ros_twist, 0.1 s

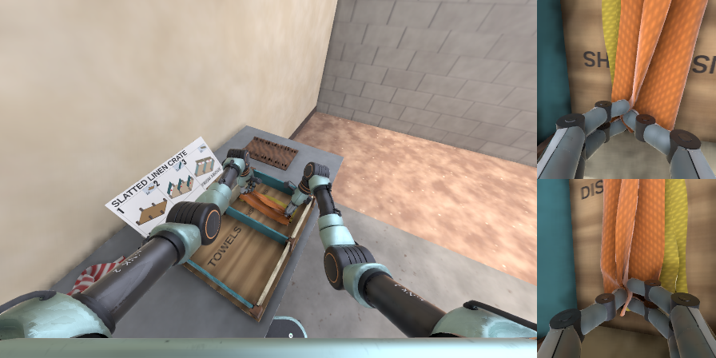R 541 -83 53, -16 39 -91, 81 -47 -35, 0, tips 0 -8 143, 12 8 145, -12 7 145. L 673 92 52, 14 -9 -99, -85 50 -16, 0, tips 0 5 142, 12 -5 144, -12 -6 145. Base. Head 0 48. Camera 131 0 732, 67 0 -74, 0 -100 0

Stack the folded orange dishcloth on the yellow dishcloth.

right_twist: {linear: {x: 0.027, y: -0.017, z: 0.001}, angular: {x: -0.11, y: -0.04, z: 0.04}}
right_gripper: {position: 0.021}
right_thumb: {thumb_x: 0.000, thumb_y: -0.069, thumb_z: 0.021}
right_index: {index_x: 0.000, index_y: 0.059, index_z: 0.011}
right_middle: {middle_x: 0.000, middle_y: 0.058, middle_z: 0.011}
left_twist: {linear: {x: 0.015, y: -0.008, z: 0.004}, angular: {x: -0.05, y: -0.09, z: -0.02}}
left_gripper: {position: 0.021}
left_thumb: {thumb_x: 0.000, thumb_y: 0.074, thumb_z: 0.015}
left_index: {index_x: 0.000, index_y: -0.061, index_z: 0.010}
left_middle: {middle_x: 0.000, middle_y: -0.063, middle_z: 0.010}
cmd_vel: {linear: {x: 0.000, y: 0.000}, angular: {z: 0.00}}
head: {pan: 0.00, tilt: 0.00}
